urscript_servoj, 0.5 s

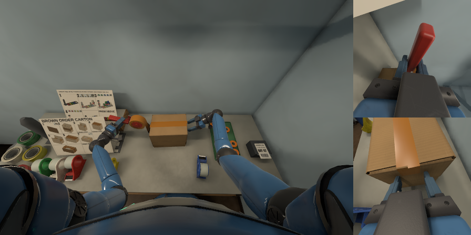R joints 6 30 56 52 -92 -97, 604 -94 155, -1 79 -62, 100 0 0, 60. L joints 38 6 87 79 -60 -9, 597 378 238, 92 -35 -14, 3 -32 95, 26. Torso joints 845. Base. Head 0 52. Camera 106 0 904, 61 0 -79, 0 -100 0
servoj([0.1029, 0.5251, 0.9711, 0.9019, -1.6106, -1.6936]) # right
rq_move(92) # right
servoj([0.6619, 0.1027, 1.5170, 1.3746, -1.0425, -0.1502]) # left
rq_move(183) # left
set_torso([0.845])
set_base([0.000, 0.000, 0.0000])
set_head([0.0005, 0.9092])

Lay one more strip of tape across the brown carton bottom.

servoj([0.1026, 0.5231, 0.9737, 0.9025, -1.6103, -1.6931]) # right
servoj([0.5292, 0.0216, 1.8726, 1.0273, -0.9935, -0.0129]) # left
rq_move(255) # left
set_base([0.000, 0.000, -0.0001])
